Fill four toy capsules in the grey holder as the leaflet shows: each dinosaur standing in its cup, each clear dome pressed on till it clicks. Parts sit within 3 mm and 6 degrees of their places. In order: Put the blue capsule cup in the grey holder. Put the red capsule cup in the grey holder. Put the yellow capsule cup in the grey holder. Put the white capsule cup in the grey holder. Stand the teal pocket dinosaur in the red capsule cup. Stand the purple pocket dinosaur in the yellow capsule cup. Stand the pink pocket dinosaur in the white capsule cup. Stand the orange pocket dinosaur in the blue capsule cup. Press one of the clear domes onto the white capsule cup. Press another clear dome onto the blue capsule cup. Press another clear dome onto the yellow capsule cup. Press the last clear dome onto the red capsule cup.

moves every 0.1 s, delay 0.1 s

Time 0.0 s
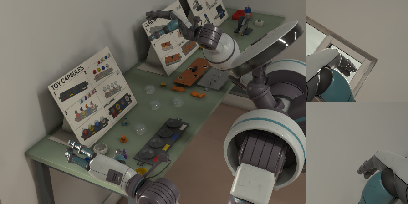C531 R497671674403522499492471595119t521486652i530630654m506630655e606747711 L459694500461519590587540529119t521513652i530370654m506370654e542804453

hold
R495498507500498498500
R487496518499496495500
R496504522499490488500e516498503
R519519518499484479500e526511499
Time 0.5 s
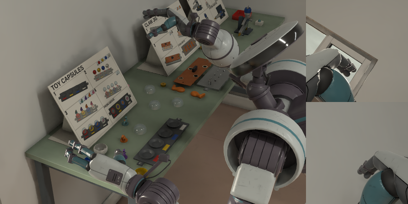C531 R494670678404528494486473595119t521486652i530630654m506630655e607746712 L459694500461519590587540530119t521513652i530370654m506370654e542804453

R536529516501479474500e542508501
R538533517502477473500e553493505
R532537520504477472500e553484507
R526542522506478472500e544484505
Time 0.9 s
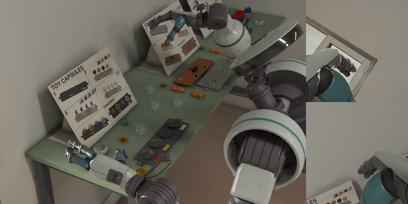C531 R508684685426560469451483585119t521486652i530630654m506630654e623747713 L460693500461519590587540529119t521513652i530370654m506370654e542804453

R519549519506480475500
R512556513506483479500
R506554506505487485500
R500543500503493492500
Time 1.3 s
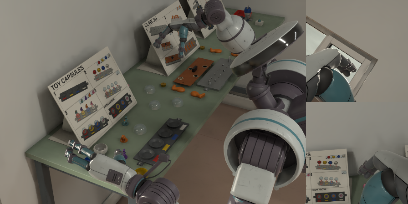C531 R517707691460582459426497567119t521486652i530630654m506630654e638744713 L459694500461519590587540529119t521513652i530370654m506370654e543804453

R497527497502497496500
R498512498
hold
hold
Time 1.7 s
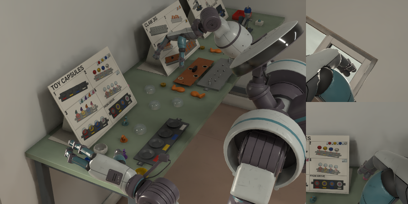C531 R516717690466585459423500563119t521486652i530630654m506630654e641747712 L459694500461519590587540529119t521513652i530370654m506370654e543803453

R500499500
R500496500 L500497500e503496493
R500491500e505487501 L500491500e508488486
R501485499e509477502 L501485499e510481484
R501480499e510471501 L502481499e510477486
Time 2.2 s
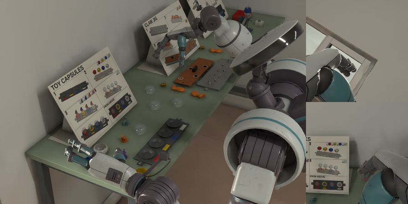C531 R516715690466585459423500563119t521486652i530630654m506630654e641745712 L459692500461519590587540529119t521513652i530370654m506370654e544801450

R501476500e508469502 L501477499e508474485
R500472500e505467502 L500472500e504470484
R500471500500500501500e504468502 L499472500e502470485
R500475500e504472501 L500476500e503474491
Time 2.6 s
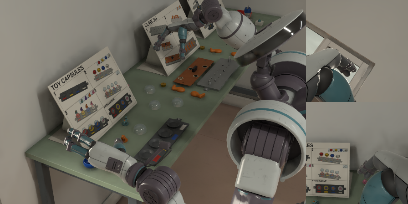C531 R517705690466585459423500564119t521486652i530630654m506630654e644731713 L460682500461519590587540529119t521513652i530370654m506370654e546789443

R500478500e503475500 L500478500e504477495
R500477501e502474500 L500476500500500501500e503476494
R500476501e502474500 L500476500e502476494
R500478500e502476500 L500479500e503478496
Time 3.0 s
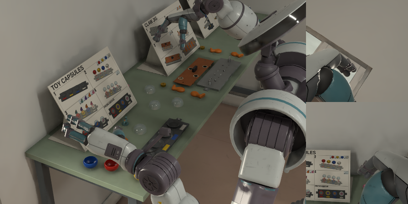C531 R517694690466585459423499563119t521486652i530630654m506630654e646719713 L460671500461519590587541529119t521513652i530370654m506370654e547778440

R500479499e503476500 L500479500e503478497
R500477500e502474500 L500477500e502476496
R500476500e502474500 L500477500e502476496
R500478500e503476499 L500478500e503477497
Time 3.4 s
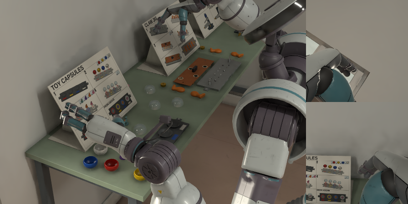C531 R517684690466585459423499563119t521486652i530630654m506630654e647709713 L460661500461518590586541529119t521513652i530370654m506370654e548768438

R500479500e503476499 L500478500e504477497
R500477501e503475499 L500477500e504476497
R500476501e503474499 L500477500e504475497
R500478500e504474498 L500479500e506476497
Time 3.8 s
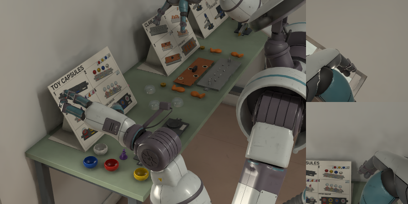C531 R517675690466585459423499563119t521486652i530630654m506630654e648698713 L460652500461518590586541529119t521513652i530370654m506370654e549758436

R500483499e505476498 L500483500e509478499
R500488500e506479497 L500488500e511482500
Re505486497 L499494500500500499500e508488497
R499501501500500499500 L499500500e506494496
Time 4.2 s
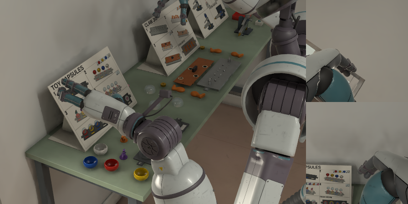C531 R516667690466585459423499563119t521486652i530630654m506630654e650688712 L460644500461518590586541529119t521513652i530370654m506370654e552748436

L499501500e502498497
hold
L500498500
hold
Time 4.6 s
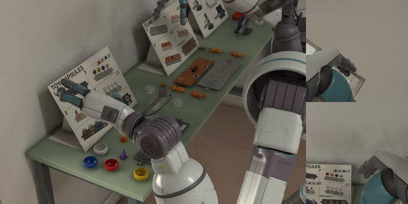C531 R516668690467585459423500563119t521486652i530630654m506630654e650687712 L459645500461519590587540529119t521513652i530370654m506370654e554747435

hold
Li498500500m500512500
Li495500500m500542491
Li493500499m501567464
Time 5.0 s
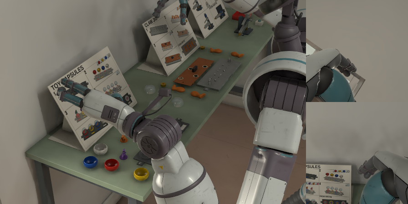C531 R516667690466585459423500563119t521486652i530630654m506630654e650687712 L459644500461519590587540529119t521514652i530370654m506372655e554747435

Li494500499m502559446
Lm501531455
Lm500506476
Lm501502489
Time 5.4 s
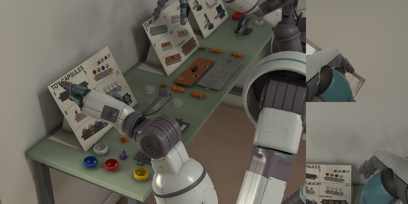C531 R516667690466585459423500563119t521486652i530630654m506630654e650687712 L459644500461519590587540529086t521514652i522371653m507444604e554747435

Lm501501494
L497502501499499499500t500498501i500509502
L489508504496498497500t500494501i500513502
L481517510493497495500t500491501i500514501
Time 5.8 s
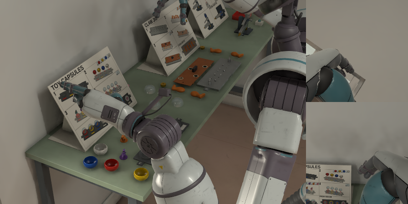C531 R516667690466585459423500563119t521486652i530630654m506630654e650687712 L459645500461520590587540529084t521514652i522373653m508446593e554747435

L477528519489495492500t500489501i500512500
L476536528487494491500t500489501i500511500
R500500500 L478542535486494490500i500511500
L481545540486494489500t500496498i500506500
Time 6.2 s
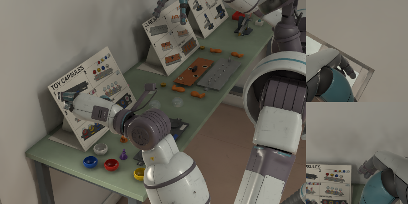C531 R516667690467585459423500563119t521486652i530630654m506630654e650686712 L450656507458536584589535529062t522500655i522391654m509446593e549742431

L486547543487494489500t500494499i500505500
L491550545488494489500t500491499
L497553548489494489500t500490500
L503554548490495490500t500494500
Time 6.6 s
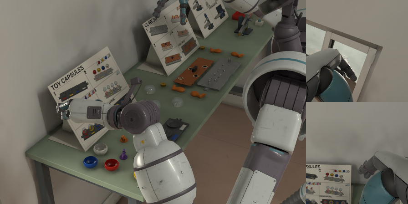C531 R516667690467585460423500563119t521486652i530630654m506630654e650686712 L443677525459557572591526531050t522493653i522398654m509446593e540739433

L511554547491495490500t500499500i500501500
L517554545491496490500t500495500i500506500m500500499
L522553541491496490500t500498500i499500500m499500500
L526553536492496490500m500500501e502517528
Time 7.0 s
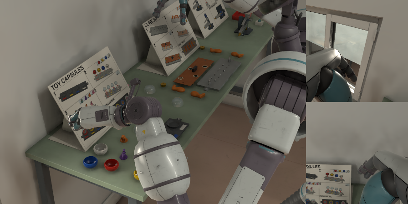C531 R516667690467585459423500563119t521486652i530630654m506630654e650686712 L447701544464571560592517535043t522487653i522401654m509446593e535744445

L529551530493496490500m500500501e508517524
L531549525494497491500e512517521
L533547520494497491500e516517517
L532545516495497492500e518515513
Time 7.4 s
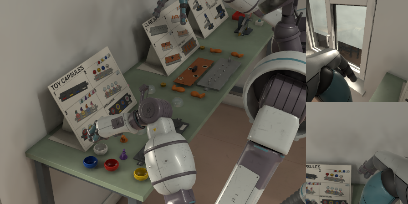C531 R516667690467585459423500563119t521486652i530630654m506630654e650686712 L459724557471581551591508540042t522485653i521399654m508446593e539752455

L526544513496498493500
L519543511496499494500
L509535509497499495500
L502525507e507503504
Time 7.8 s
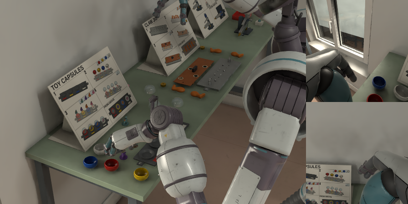C531 R516667690466585459423500563119t521486652i530630654m506630654e650687712 L471743562477587544590502543042t522485653i521399654m508446593e547758460

L499514504e502501501
L500505501500500499500
hold
hold
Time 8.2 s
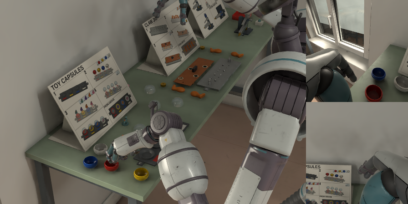C531 R516667690467585459423500563119t521486652i530630654m506630654e650687712 L471750564479588543590500543042t522485653i521399654m508446593e549759461

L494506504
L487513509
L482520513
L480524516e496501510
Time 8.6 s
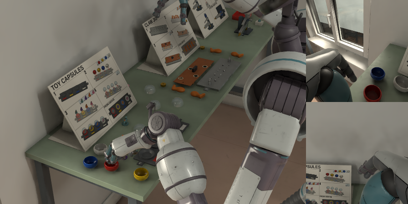C531 R516667690466585459423500563119t521486652i530630654m506630654e650687712 L469752566480588543590500543042t522485653i521399654m508446593e549760462

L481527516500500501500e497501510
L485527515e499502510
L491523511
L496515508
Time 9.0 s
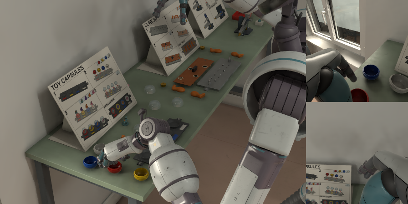C531 R516667690467585459423500563119t521486652i530630654m506630654e650686712 L461764573480588543590500543042t522485653i521399654m508446593e548760467

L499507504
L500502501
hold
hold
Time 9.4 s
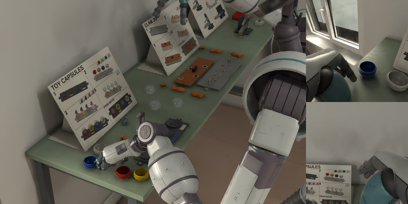C531 R516667690466585459423500563119t521486652i530630654m506630654e650687712 L460767575479588543590500543042t522485653i521399654m508446593e548761468

hold
L500499500
L501491497
L503481493
L501469488e489494495
L495462486e483491495
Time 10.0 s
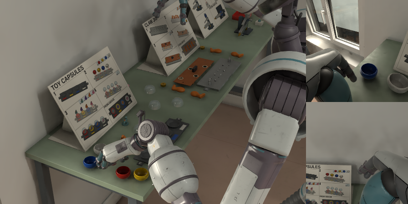C531 R516667690466585459423500563119t521486652i530630654m506630654e650687712 L460764573479588543590500543042t522485653i521399654m508446593e548761468

L479468489e478490500
L466481494501500500500e476490504
L465494498
L473500500501500500500
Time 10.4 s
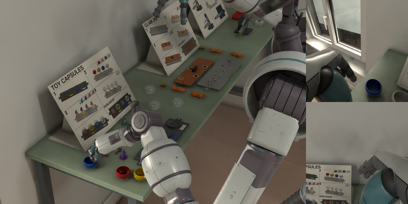C531 R516667690466585459423500563119t521486652i530630654m506630654e650686712 L453751569479587544590500543042t522485653i521399654m508446593e540757467

L485500500
L496500500
hold
hold
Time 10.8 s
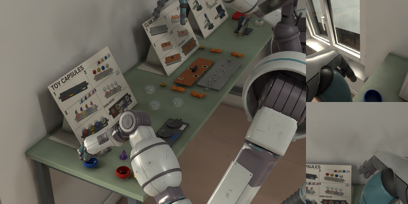C531 R516667690466585459423500563119t521486652i530630654m506630654e650687712 L445751569479587544590500543042t522485653i521399654m508446593e536756468

L495510507
L490520514
L488529519e501504513
L487531519500500501500e501504513
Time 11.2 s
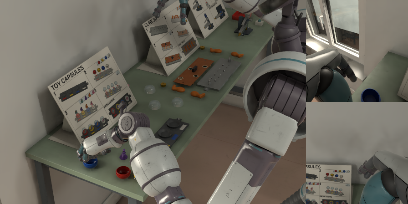C531 R516667690466585459423500563119t521486652i530630654m506630654e650687712 L444755572479587544590499543042t522485653i521399654m508446593e537757471

L490527516e502504511
L494520511e503503508
L498510505e502501503
hold
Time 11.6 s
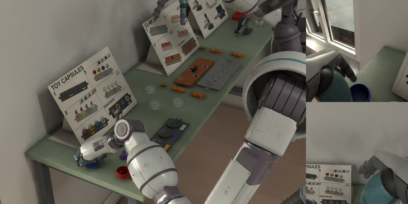C531 R516667690466585459423500563119t521486652i530630654m506630654e650686712 L439766579479587544590500543042t522485653i521399654m508446593e537758476

hold
hold
Lt500498500i501502500
Lt500494500i501505500
Li500505500
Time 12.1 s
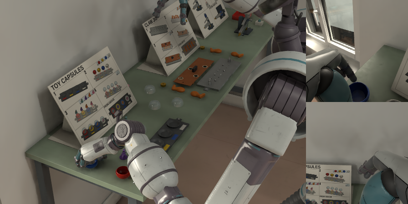C531 R516667690466585459423500563119t521486652i530630654m506630654e650686712 L439767579479587544590500543041t522484653i521400654m508446593e537758476

Li500505500
Lt500496500i500505500
hold
Lt500501500i499500500
Lt500497500i500503500m500500499
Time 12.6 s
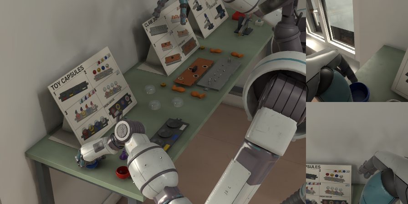C531 R516667690466585459423500563119t521486652i530630654m506630654e650686712 L439767579479587544590500543033t522479653i521406655m508446593e537758476

Lt500493499i501507499m500501496
Lt500490499i501510499
L500498500m500500496
L501487498t501489499i501511499m500500496
L503474497m500500496
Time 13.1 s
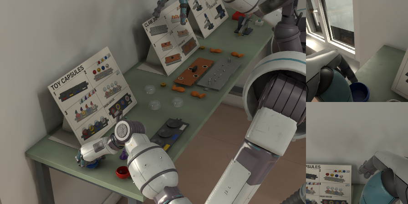C531 R516667690466585459423500563119t521486652i530630654m506630654e650686712 L439767579479587544590500543030t521478653i522408654m508446589e537758476

L511461500500504500500m500500496e488494498
L521456506500508500500m500500496e486492496
L534465517500514500500e491494496
L545479527500519499500m500500496e498497497
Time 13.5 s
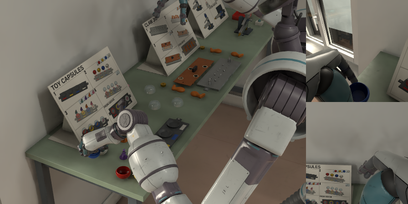C531 R516667690466585459423500563119t521486652i530630654m506630654e650687712 L444753579480587546592501538030t521477653i522408655m509446584e533756475

L551492533500521499500e502500498
L551496535500522499500e501500499
L552500535500523499500m500499498e501501500
L551501535501523499500e501501502
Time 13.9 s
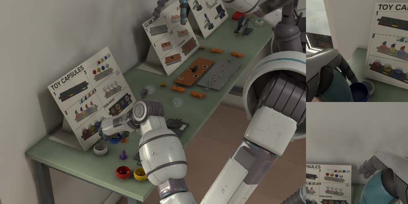C531 R516667690467585459423500563119t521486652i530630654m506630654e650686712 L465747592494587549599501511030t521477653i522408655m509446580e533756474

L552504536501523499500e501502504
L552506536501523499500e500501506
L551508536501522499500e500502508
L549509534501521499500e499502510
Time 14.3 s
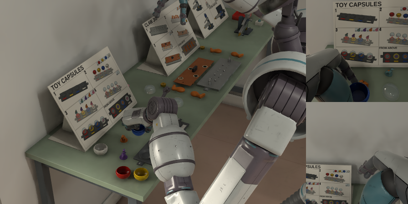C531 R516667690467585459423500563119t521486652i530630654m506630654e650687712 L487748607510587548598500478030t521477653i522408655m509445579e533756476

L541509528500518499500
L529508520500513499500
L515505511501507499500
L506502504
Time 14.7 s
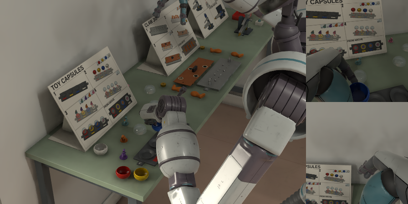C531 R516667690466585459423500563119t521486652i530630654m506630654e650687712 L505751618522588543589500455030t521477653i522408655m509445579e533757481

L501500500501501500500
hold
hold
L503509508
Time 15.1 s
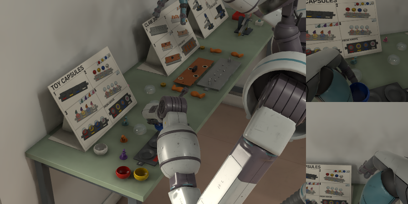C531 R516667690466585459423500563119t521486652i530630654m506630654e650687712 L506752619523587543588501452030t521477653i522408655m509445579e533757480

L507518515
L511525520
L510526519500500500500
L507522513
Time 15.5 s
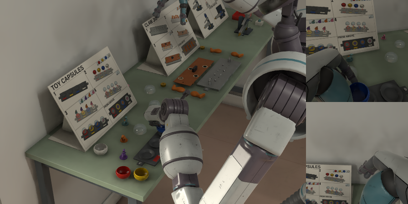C531 R516667690466585459423500563119t521486652i530630654m506630654e650687712 L509758625523587543588500452030t521477653i522408655m509445579e537760484

L503517504e505502499
L501508500e501499497
hold
hold
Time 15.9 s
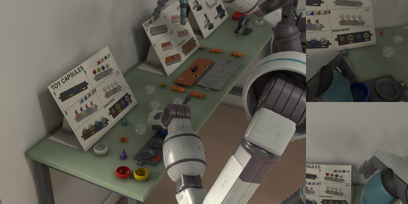C531 R516667690466585459423500563119t521486652i530630654m506630654e650687712 L511765628523587543588500452030t522477653i522408655m509445579e539761485

hold
Rm500499500
Ri497500500m500482500
Ri494500500m501443481
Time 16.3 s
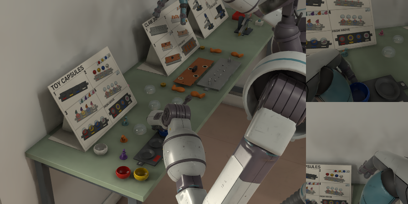C531 R516667690466585459423500563119t521486652i530630654m506630654e650686712 L511765628523587544588500452030t522477653i522408655m509445579e539761485

Ri493500499m502433457
Ri495500499m502449443
Rm502479458
hold
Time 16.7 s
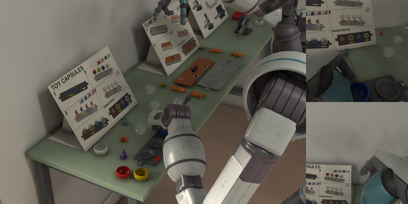C531 R516667690466585459423500563088t521486652i523629653m507560613e650687712 L511765628523587544588500452030t522477653i522408655m509445579e539761485

hold
Rm500500498
Rt500503501i499489502 Lt501495499i501505499
Rt500506501i499486502 Lt500499500i500501500
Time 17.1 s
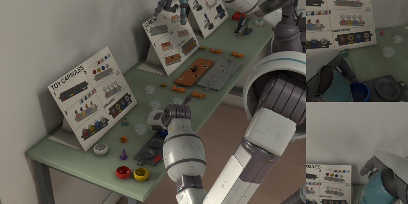C531 R516667690466585459423500563085t521486652i522629653m508554593e650686712 L511765628523587544588500452030t522477653i522408655m509445579e539761485

Rt500509501i500485501 Lt500501500i500499500
Rt500511500i500488500 L500501500
Rt500511500i500489500 Lt500501500i500499500
Rt500511500i500493500 Lt500501500i500499500
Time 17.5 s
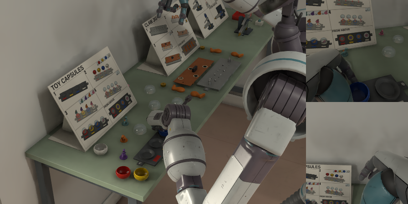C531 R516667690466585459423500563064t522498653i521610654m508555593e650686712 L511766628523587543588500452033t522479653i522406655m509445579e539761485

Rt500510500i500494500 Lt500505500i500495500m500500501
Rt500511500i500496500 Lt500506500i500493500m500501507
Rt500503500i500495500 Lt500504500i500495500m500502509
Rt500514500i501483499m500500497 Lt500501500i500499500m500501509
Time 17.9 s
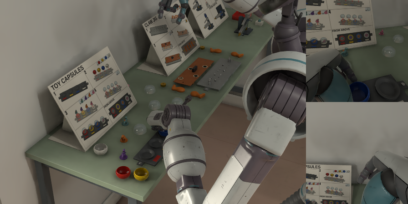C531 R516667690466585459423500563047t522511653i521602654m508555593e650686712 L511766628523587543588500452040t522484653i522400655m509446583e540761485

Rt500501500i500499500m500499500 Lt500499500m500499507
Rt500503500i500500501m500500501 Lm500499505
R497503495500498500500t500498500i500509501 L498494498
R492507485500494500500i500504500 L496484494
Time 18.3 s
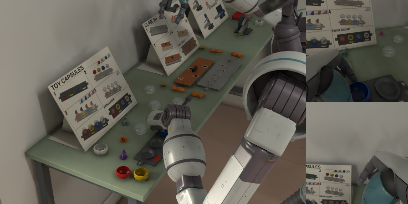C531 R516667690467585459423500563041t522515653i522598655m508554593e650686712 L511765628523587543588500452040t522484653i522400655m509446592e540761485

R485512472500489500500 L493471488
R479517460500484500500 L489460482500499500500
R475522452500482500500 L484454476500496500500e479488496
R473524450500481500500 L479453472500494499500
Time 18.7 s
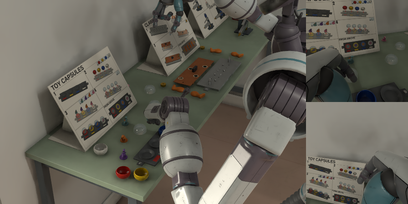C531 R510673676475585454412500548042t522515653i522601655m508555593e642692711 L507752622522587544589501454040t522483653i522401655m508446592e535759483

R473524450501481500500 L476457468499492499500
R473524451501481500500 L474461465499490500500
R474525451500481500500 L472465463499488500500
R474526451500482500500 L470468461500488500500e487487484
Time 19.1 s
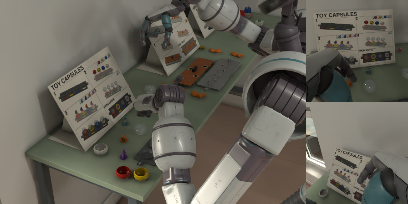C531 R499684655489586450402500522042t522515653i522601655m508555593e624702707 L497734608517587547594500466040t522483653i522401655m508446592e528754480

R473527452500483500500 L469471459500488500500e488487481
R473527452500483500500 L467476457500487500500e490487480
R474529452500483500500 L466481456500486500500e494489479
R474529452501483500500 L465485456499486500500e496489477
